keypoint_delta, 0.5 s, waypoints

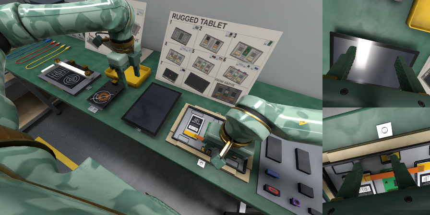R 176 425 141, 0 100 1, -88 -1 48, 48. L -113 329 382, 0 100 0, 48 0 88, 66. Base. Camera 1262, 0 80 60, 100 0 0

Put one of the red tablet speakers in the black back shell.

R552474466500501497500501498 L500500500500500500501501499
